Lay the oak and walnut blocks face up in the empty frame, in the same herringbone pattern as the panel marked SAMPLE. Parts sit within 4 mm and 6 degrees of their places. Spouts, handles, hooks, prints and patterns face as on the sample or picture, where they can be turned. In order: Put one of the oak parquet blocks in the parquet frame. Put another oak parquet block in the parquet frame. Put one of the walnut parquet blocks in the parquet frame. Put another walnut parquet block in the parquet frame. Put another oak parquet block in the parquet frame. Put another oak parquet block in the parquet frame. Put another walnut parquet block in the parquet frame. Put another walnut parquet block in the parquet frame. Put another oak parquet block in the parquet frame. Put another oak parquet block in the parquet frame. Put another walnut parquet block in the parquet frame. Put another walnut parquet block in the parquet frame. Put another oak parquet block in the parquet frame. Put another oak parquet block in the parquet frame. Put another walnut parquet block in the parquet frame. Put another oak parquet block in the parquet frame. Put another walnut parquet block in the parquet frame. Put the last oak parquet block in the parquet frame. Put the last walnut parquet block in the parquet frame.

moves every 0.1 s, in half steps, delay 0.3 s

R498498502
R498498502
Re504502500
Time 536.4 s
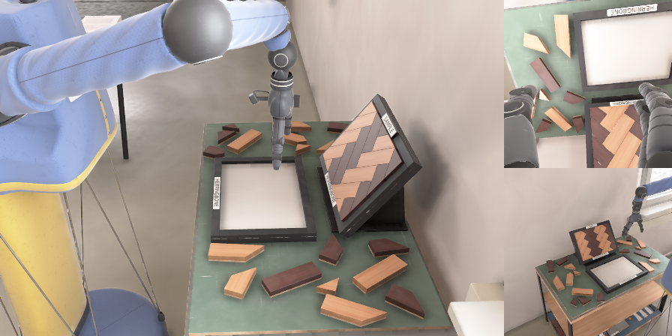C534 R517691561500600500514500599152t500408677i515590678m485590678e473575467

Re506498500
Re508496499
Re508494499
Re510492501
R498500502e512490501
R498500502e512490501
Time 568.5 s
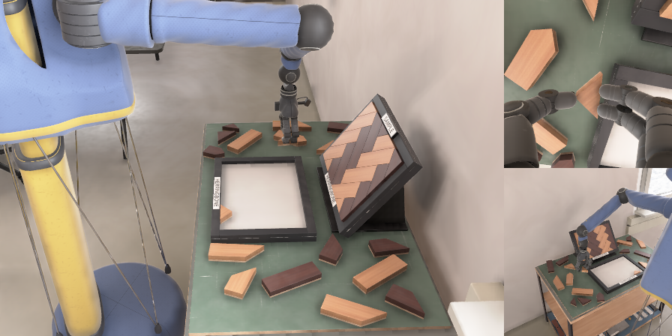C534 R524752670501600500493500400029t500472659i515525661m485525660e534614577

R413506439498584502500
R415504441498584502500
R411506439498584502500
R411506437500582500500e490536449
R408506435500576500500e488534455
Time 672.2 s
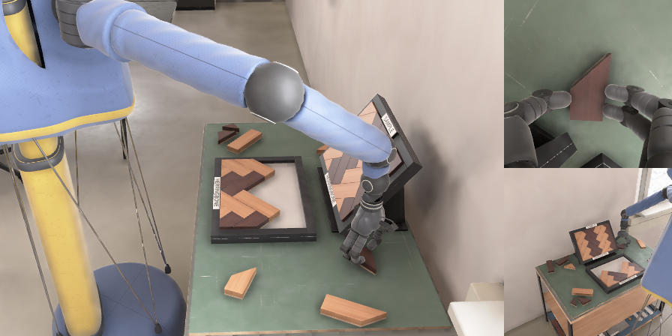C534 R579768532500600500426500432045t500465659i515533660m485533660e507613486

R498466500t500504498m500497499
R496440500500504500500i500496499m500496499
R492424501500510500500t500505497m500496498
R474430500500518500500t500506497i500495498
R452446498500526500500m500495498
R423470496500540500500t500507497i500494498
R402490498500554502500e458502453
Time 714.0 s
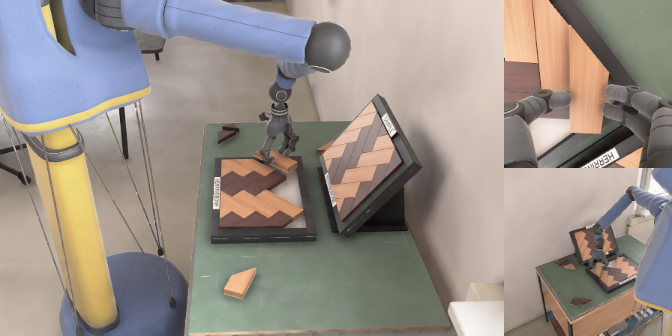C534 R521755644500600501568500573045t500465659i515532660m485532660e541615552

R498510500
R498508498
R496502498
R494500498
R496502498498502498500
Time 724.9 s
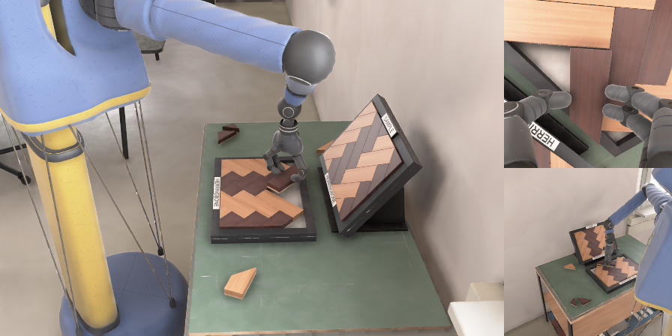C534 R526755614500600500427500568045t500465659i515533660m485533660e527610524

R496502498
R496506498
R496508500
R496508500
R496506500
R494502500
R494500500
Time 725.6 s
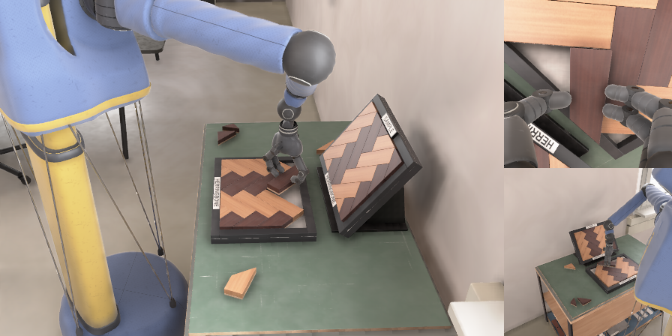C534 R526757614500600500427500568045t500465659i515533660m485533660e528611525

R494502500
R496502500
R498502500
R498504500
R498508500
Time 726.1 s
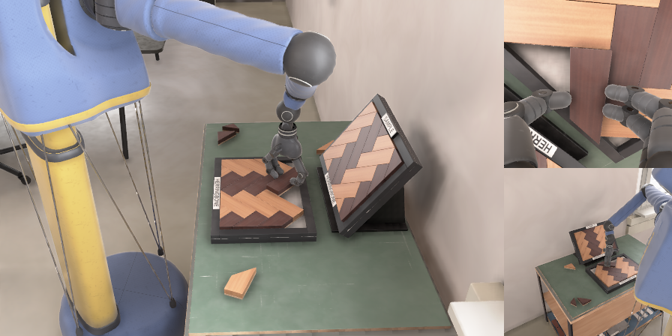C534 R525759614500600500427500568045t500465659i515533660m485533660e528612525

R498508500
R498508500
R496508500
R496508500
R496504500
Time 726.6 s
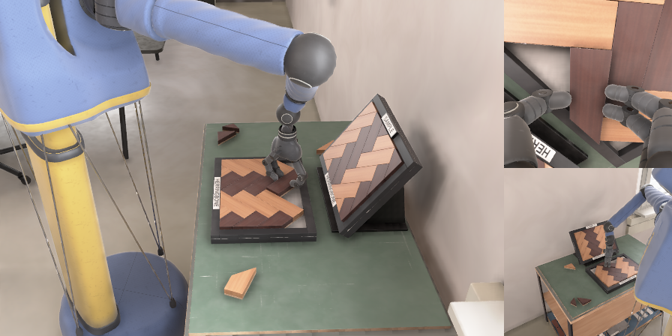C534 R526761614500600500427500568045t500465659i515533660m485533660e528613526

R498496500
hold
hold
hold
hold
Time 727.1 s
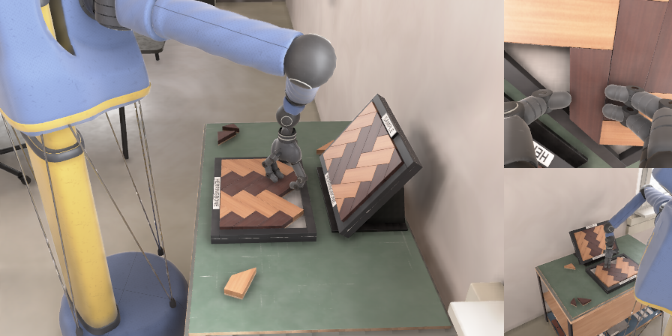C534 R525762614499600500427499568045t500465659i515533660m485533660e528613526

hold
Rt500509496i500493497m500493497
Rt500504499i500497499m500497499
Rt500500501i500501500m500501500
R498484500
R498468502
R503456516t500500499i500502500m500502500
R511454535
R524466572t500499499i500501500
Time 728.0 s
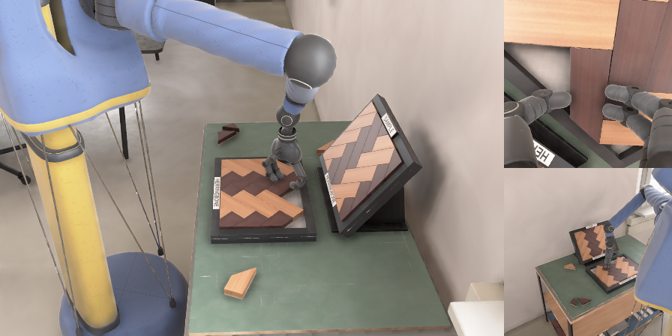C534 R525761614500600500427500568045t500465660i515533660m485533660e528612525

R537482603e552500596
R544494623498502500500e560498618
R546496627e552506622
R547498629500502498500e544510619
R545498629502502498500e536512619
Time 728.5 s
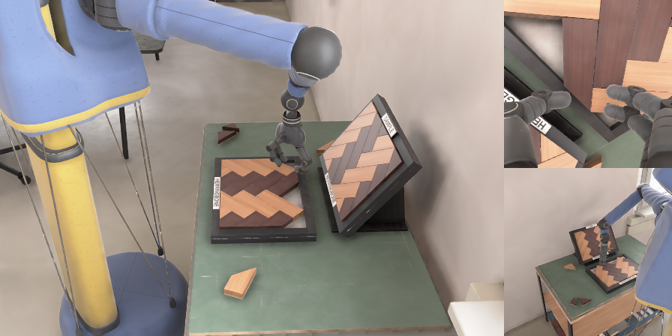C534 R533753635499600500427500569048t500464659i515534660m485535660e537611543

R547498629502502498500e530510620
R549498628502502500500e526506620
R554502622500502500500
R561502611500502498500
R569502587
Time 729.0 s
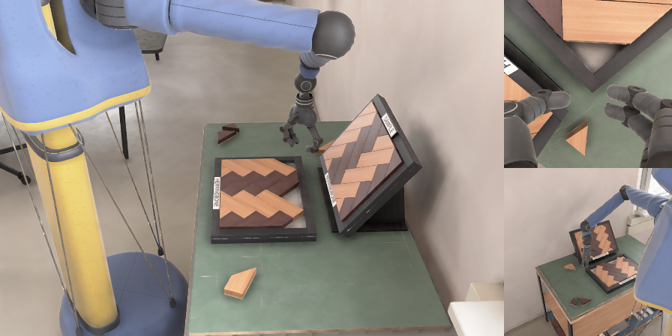C534 R546754665500600500428500570048t500464659i515535660m485535660e547612576

R574506552502502498500e501512558
R576506516e500506530
R569508486e501504508
R548510476
R529500482
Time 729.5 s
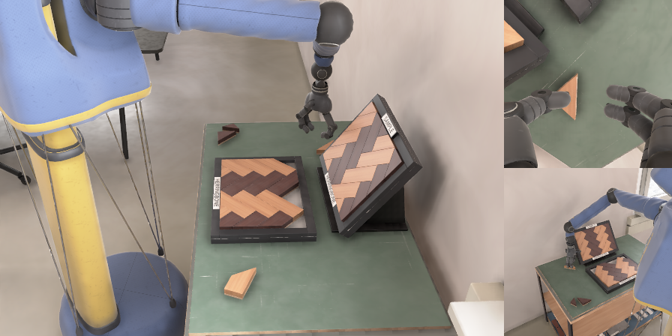C534 R564755688499600500430500571048t500464659i515535660m485535660e549614596

R511500491
hold
R496496500
hold
hold
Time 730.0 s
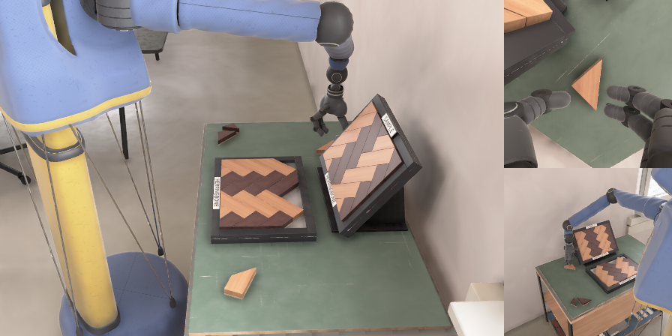C534 R574757684500600500430500571048t500464659i515534660m485535660e549615595

hold
R498498498
hold
hold
hold
